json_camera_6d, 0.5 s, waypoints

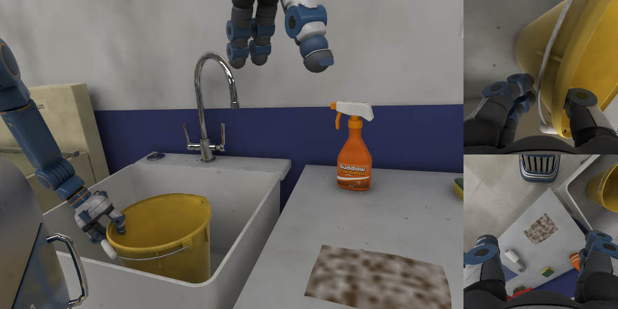R 46 -110 333, 11 94 34, -37 -28 89, 115, tips 0 -72 116, 15 70 117, -15 70 117. L -327 215 877, 61 76 22, 79 -58 -21, 16, tips 0 20 117, 15 -18 117, -15 -18 118. Camera 1243, -11 -93 -34
{"right": {"position": [0.046, -0.110, 0.333], "rotation": [-0.924, 0.218, -0.315, -0.369, -0.279, 0.887], "gripper": 0.115, "thumb": [0.000, -0.072, 0.116], "index": [0.015, 0.070, 0.117], "middle": [-0.015, 0.070, 0.117]}, "left": {"position": [-0.327, 0.215, 0.877], "rotation": [0.027, -0.302, 0.953, 0.788, -0.579, -0.207], "gripper": 0.016, "thumb": [0.000, 0.020, 0.117], "index": [0.015, -0.018, 0.117], "middle": [-0.015, -0.018, 0.118]}}

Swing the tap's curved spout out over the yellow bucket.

{"right": {"position": [0.046, -0.110, 0.333], "rotation": [-0.924, 0.218, -0.315, -0.369, -0.279, 0.887], "gripper": 0.115, "thumb": [0.000, -0.072, 0.116], "index": [0.015, 0.070, 0.117], "middle": [-0.015, 0.070, 0.117]}, "left": {"position": [-0.327, 0.212, 0.876], "rotation": [0.028, -0.302, 0.953, 0.786, -0.583, -0.207], "gripper": 0.041, "thumb": [0.000, 0.033, 0.116], "index": [0.015, -0.030, 0.117], "middle": [-0.015, -0.030, 0.117]}}
